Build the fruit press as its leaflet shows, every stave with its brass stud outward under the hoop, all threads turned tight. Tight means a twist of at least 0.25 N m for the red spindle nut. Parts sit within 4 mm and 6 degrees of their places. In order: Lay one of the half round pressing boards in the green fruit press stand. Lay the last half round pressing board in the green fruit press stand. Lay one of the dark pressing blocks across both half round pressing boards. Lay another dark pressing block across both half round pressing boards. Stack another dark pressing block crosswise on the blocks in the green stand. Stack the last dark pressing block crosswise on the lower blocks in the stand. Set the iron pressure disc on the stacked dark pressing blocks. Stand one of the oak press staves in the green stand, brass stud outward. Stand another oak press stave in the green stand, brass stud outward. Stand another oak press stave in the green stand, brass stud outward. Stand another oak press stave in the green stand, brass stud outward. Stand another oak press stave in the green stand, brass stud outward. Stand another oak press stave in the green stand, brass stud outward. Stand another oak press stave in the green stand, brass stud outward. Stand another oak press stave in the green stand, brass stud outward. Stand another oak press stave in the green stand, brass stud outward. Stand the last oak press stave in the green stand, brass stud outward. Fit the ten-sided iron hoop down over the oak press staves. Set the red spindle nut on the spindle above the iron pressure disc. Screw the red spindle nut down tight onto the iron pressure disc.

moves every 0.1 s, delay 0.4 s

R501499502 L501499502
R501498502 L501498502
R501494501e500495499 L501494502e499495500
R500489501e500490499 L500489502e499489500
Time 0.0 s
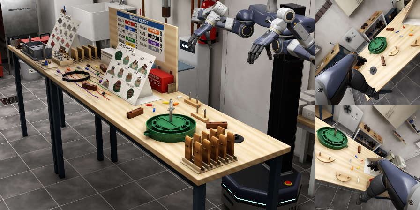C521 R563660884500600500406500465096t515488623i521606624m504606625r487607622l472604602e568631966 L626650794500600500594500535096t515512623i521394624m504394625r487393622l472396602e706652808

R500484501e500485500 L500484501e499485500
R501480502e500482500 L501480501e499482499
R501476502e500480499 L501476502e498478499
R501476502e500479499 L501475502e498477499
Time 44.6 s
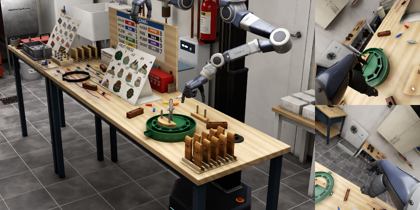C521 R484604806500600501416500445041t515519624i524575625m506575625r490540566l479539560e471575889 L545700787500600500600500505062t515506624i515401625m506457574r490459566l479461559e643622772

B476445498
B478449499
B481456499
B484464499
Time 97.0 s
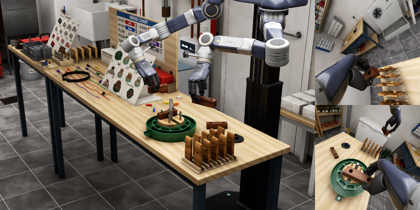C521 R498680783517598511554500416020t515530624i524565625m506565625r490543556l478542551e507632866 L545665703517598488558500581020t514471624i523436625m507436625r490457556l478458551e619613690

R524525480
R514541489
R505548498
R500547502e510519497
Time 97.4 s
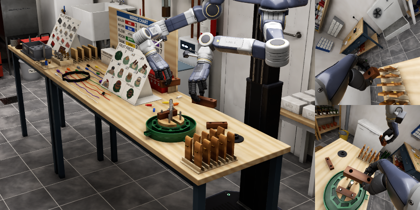C521 R512670770517598511554500416020t515530624i524565625m506565625r490543556l478542551e505628860 L545665703517598488558500581020t514471624i523436625m507436625r490457556l478458551e619613690

R500542502e508514496
R501531501
R501519501
R501508501
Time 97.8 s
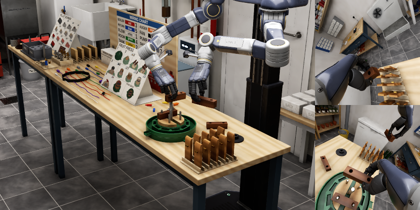C521 R517689765518598511553500416020t515530624i524565625m506565625r490543556l478542551e508636855 L545665703517598488558500581020t514471624i523436625m507436625r490457556l478458551e619613690

R501502501
hold
hold
hold
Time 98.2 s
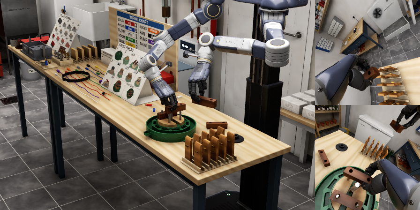C521 R517701766518598511554500416020t515530624i524565625m506565625r490543556l478542551e511641854 L545665703517598488558500581020t514471624i523436625m507436625r490457556l478458551e619614689

hold
R500498501
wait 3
R500502501501500499500
R499505500502500498500
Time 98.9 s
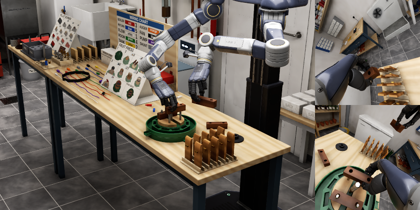C521 R517701766518598511554500416020t515530624i524565625m506565625r490543556l478542551e511641854 L545665703517598488558500581020t514471624i523436625m507436625r490457556l478458551e619614690

R500509500
R501513501
R501514501
R500513501
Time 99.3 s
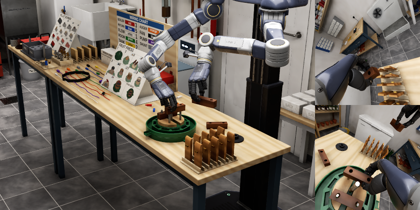C521 R517702766519597512553500415020t515530624i524565625m506565625r490543556l478542551e511641854 L545665703517598488558500581020t514471624i523436625m507436625r490457556l478458551e619614689

R500512501
R501512501
R501511501
R501509501
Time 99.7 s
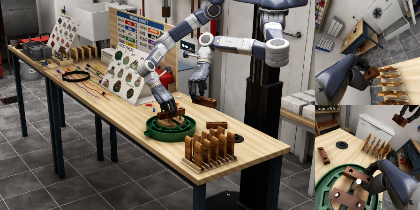C521 R517708766520597513554500416020t515530624i524565625m506565625r490543556l478542551e512643852 L545665703517598488558500581020t514471624i523436625m507436625r490457556l478458551e619614689

R501505501
hold
hold
Rt502518494i498490497m499492497
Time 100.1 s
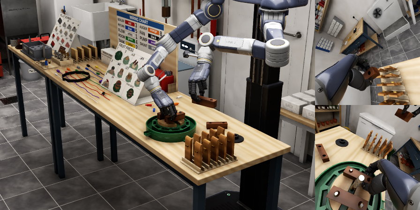C521 R517713766520597513554500416020t515530624i524565625m506565625r490543556l478542551e514645850 L545665703517598488558500581020t514471624i523436625m507436625r490457556l478458551e619614689

Rt501506498i499497499m500497499
Rt500499500i500501500m500501500
Rt500498500i500502500m500502500
Rt500497500i500503500m500503500
Rt500497500i500504500m500504500
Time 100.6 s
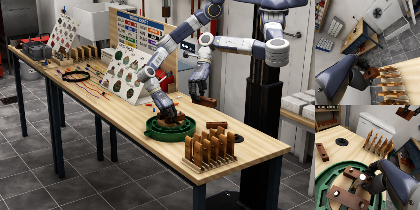C521 R517714766520597513554500416021t515529624i524565625m506565625r490543556l478542551e515646850 L545665703517598488558500581020t514471624i523436625m507436625r490457556l478458551e619614689

Rt500496500i500504500r500498504l500498504
Ri500502500r500499504l500499503
R501498501r500498507l501498505e498496499 L500498502
R501492501l501500503e496494500 L496495505500501500500
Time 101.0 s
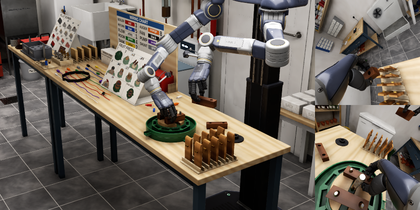C521 R517714766520597513554500416027t515526624i524568626m506568625r490543556l478542551e514646850 L545665703517598488558500581020t514471624i523436625m507436625r490457556l478458551e619614689

R500483501r500500504l500500503e495494503 L490493510500502500500
R499472503499501500500r500500502l500500502e493492508 L480496519500503500500
R496463506499503500500t500499500i500501500m500502500r500500502e492488513 L471500527499504500500
R489460512499507502500l501500501e493487522 L465504532499506500500
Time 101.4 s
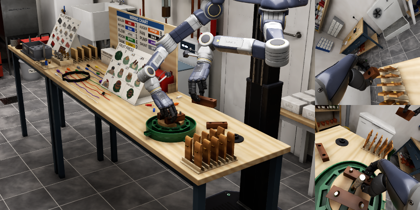C521 R517713766520597513554500416033t515523624i524571626m506571625r490540562l478540556e514645850 L544664704517598488558500581020t514471624i523436625m507436625r490457556l478458551e619613690

R481460519498512504500t500497500i500503500m500503500r500500501l501500501e496489530 L463508535500507500500
R477464524498515504500e499489536 L465509537500506500500
R474467526498517505500t500496500i500503500m500503500l500499501 L468508539500506501500
R473469527498518506500 L472509541500507501500
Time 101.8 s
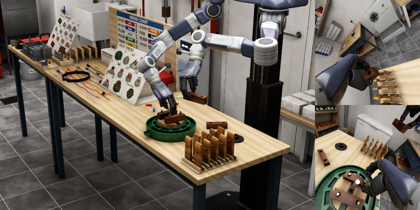C521 R515700767519597511551500414034t515522624i524571626m506572625r490540565l478540558e511641854 L534663712516598487563500578020t514471624i523436625m507436625r490457556l478458551e608613692

R473469526499518506500t500497500i500503500m500503500 L476510543500507501500e467503526
R473469526499518506500 L481509546500507501500e469502527
R473470525500517506500t500497500i500503500m500503500 L487509548500507501500e472505529
R476472523500516505500 L492509549500506500500e476505528
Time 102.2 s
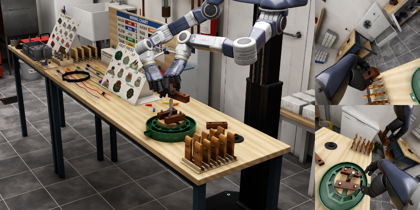C521 R504685777513599504528500404041t515519624i524575626m506575625r490540566l479539559e511637870 L518668729515598486570499571020t514471624i523436625m507436625r490457556l478458551e590615701

R479475520500514505500i500502500 L496510549500506500500e478506530
R485483515501510504500 L498514548500506501500e481509530
R491489508501506502500 L499519546500506501500e484510530
R497494503500503501500 L500528539500505500500e488513529
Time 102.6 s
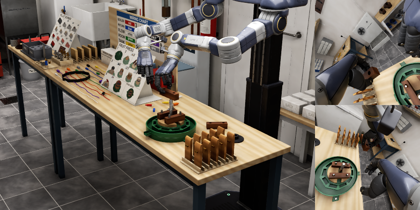C521 R491671788505600500501500400047t515516624i524578626m506578625r490540566l478539559e514632884 L510672750513598484577500563020t514471624i523436625m507436625r490457556l478458551e576617713

L500536530500504500500e493517526
L501540517e499519518
L501538506e503517511
L501529500e504513506
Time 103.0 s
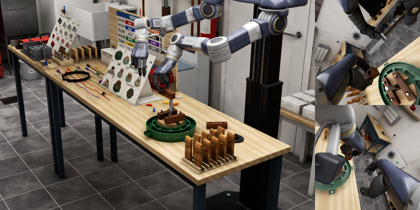C521 R484664794500600500487500401049t515515624i524579626m506579625r490540566l478539559e516627890 L508680771512598482583500556020t514471624i523436625m507436625r490457556l478458551e567620727

L502519499e503508503
L502508499
hold
L501499500
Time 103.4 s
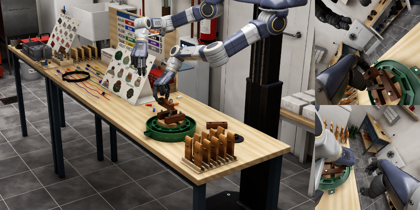C521 R484664794500600500487500401049t515515624i524579626m506579625r490540566l478539559e516627890 L508697777512598482584500554020t514471624i523436625m507436625r490457556l478458551e566628736

hold
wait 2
R502499499 L502499499
R503499499
L502499499
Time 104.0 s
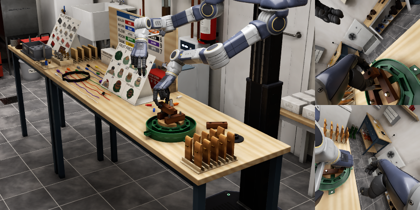C521 R484665794500600500487500401049t515515624i524579626m506579625r490540566l478539559e516627890 L508701777511598482584500554020t514471624i523436625m507436625r490457556l478458551e567630737

R502499499 L502499499
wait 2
L501501500
L500504501499499500500
L500507501t503476492i499512496
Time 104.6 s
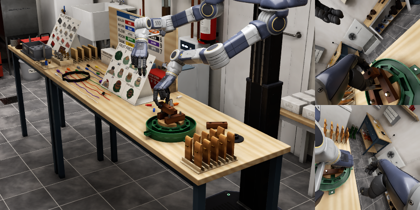C521 R484664794500600500487500401049t515515624i524579626m506579625r490540566l478539559e516627890 L508701777511598482584500554020t514471624i523436625m507436625r490457556l478458551e567630736

L501509501
L501509500
L501508500
hold
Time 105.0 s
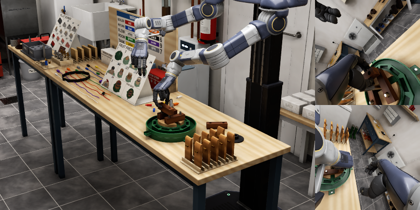C521 R484664794500600500487500401049t515515624i524579626m506579625r490540566l478539559e516627890 L508702777512598481584500555020t514471624i523436625m507436625r490457556l478458551e567631737

L502501500
hold
hold
Lt502481494i499509497m499509496
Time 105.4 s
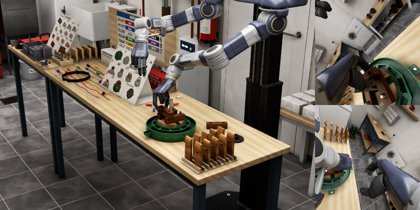C521 R484664794500600500487500401049t515515624i524579626m506579625r490540566l478539559e516627890 L508706777512598481584500555020t515471624i524436625m507436625r490457556l478458551e567633739

Lt501494498i500503499m500503499
Lt500501500i500499500m500499500
Lt500502500i500498500m500498500
Lt500503500i500497500m500497500
Lt500504500i500496500m500496500
L501499499m500496500r500502503l500501504
Lr500501503l500501503
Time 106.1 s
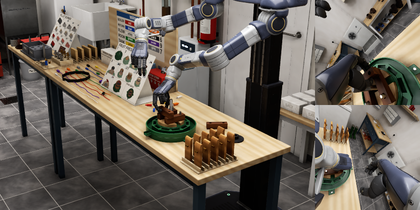C521 R484664794500600500487500401049t515515624i524579626m506579625r490540566l478539559e516627890 L508707777512598481584500555024t514473624i524434625m507434625r490457556l478458551e567633739

L501498499i500499500r500502506l500502505
L502491500r500500504l500500503
L502482500r500500504l500500503
L501470499r500500502e495485493
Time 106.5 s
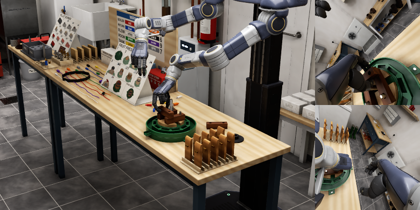C521 R484664794500600500487500401049t515515624i524579626m506579625r490540566l478539559e516627890 L508706777512598481584500555032t514477624i524430625m507430625r490458558l478459553e567633739

L502459500r500500502l500500502e494481492
L503452500500501500500e495479490
L504452499500504500500r500501502e496477488
L509460500501513500500l501501501
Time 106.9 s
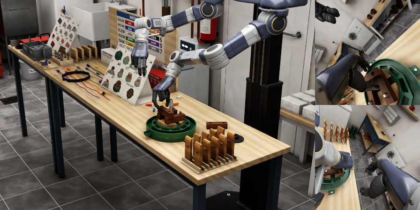C521 R484664794500600500487500401049t515515624i524579626m506579625r490540566l478539559e516627890 L508701777512598482584500555033t514477624i524430625m507429625r490459563l478460557e567631738

L514472501502522501500
L517485501502527501500
L517496501503529501500e520494467
L517502501503529500500
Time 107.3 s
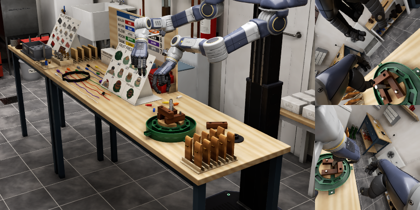C521 R484664794500600500487500401049t515515624i524579626m506579625r490540566l478539559e516627890 L508681777510598481587501550033t514477624i524430625m507429625r490459566l478460559e565622733

L517505501503529500500
L516507501503529500500e526497472
L516509501503529499500e525494474
L516510501503529499500e523493478
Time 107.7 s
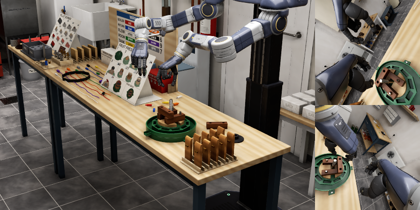C521 R484664794500600500487500401049t515515624i524579626m506579625r490540566l478539559e516627890 L515675778501598482599501510033t514477624i524430625m507429625r490460566l479461559e572618719

L516512501504529498500e519489482
L517513501503529498500e513482486
L517513500503528498500
L517512501503526497500
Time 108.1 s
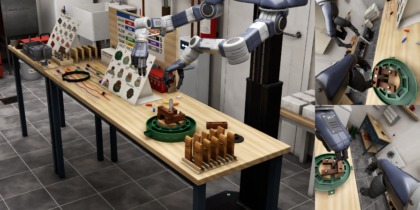C521 R484664794500600500487500401049t515515624i524579626m506579625r490540566l478539559e516627890 L521679779494599487594501466033t514477624i524430625m506429625r490460566l479461559e582616707

L516512501503524497500i500499500
L516513501502524498500
L517514501502524497500
L521517502502525496500t501501500m500499500
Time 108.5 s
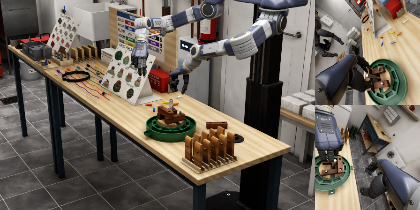C521 R484664794500600500487500401049t515515624i524579626m506579625r490540566l478539559e516627890 L528685780493600494570501429033t514477624i524430625m506429625r490460566l479461559e588609701

L526521503502527495500
L532525504502527494500t500502500i500499500m500498500
L536529505501522493500m500499500e502526507
L538532506501516493500t500502500i500498500m500498500e500519507
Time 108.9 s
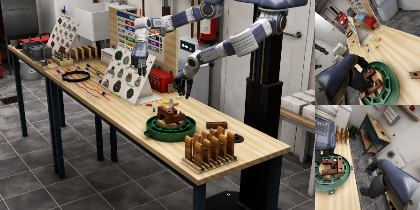C521 R484664794500600500487500401049t515515624i524579626m506579625r490540566l478539559e516627890 L535691780497600499541500409033t514477624i524429625m506429625r490460566l479461559e588606700

L539533506500508492500i500498500
L538532505500502492500t500502500i500498500m500498500
L534530504500500493500
L529527503500500495500i500499500
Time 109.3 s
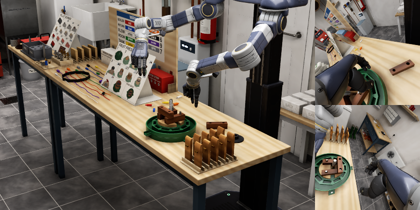C521 R484664794500600500487500401049t515515624i524579626m506579625r490540566l478539559e516627890 L550703782506600501506501400037t515479624i524428625m507427625r490460566l479461559e591621702

L519521502500501497500
L510513501500500498500e500507504
L505506501
hold
